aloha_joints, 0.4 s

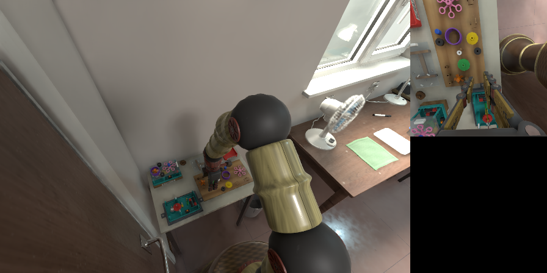R joints -8 12 39 104 1 25 -91, 486 69 111, -1 0 -100, -99 -15 1, 25. Torso joints 267. Camera 55 179 977, 66 -12 -74, -17 -99 0
[-0.144, 0.203, 0.681, 1.817, 0.016, 0.443, -1.588, 0.19, 0.267]

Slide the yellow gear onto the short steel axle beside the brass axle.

[0.037, 0.285, 0.689, 1.747, -0.010, 0.420, -1.746, 0.19, 0.267]
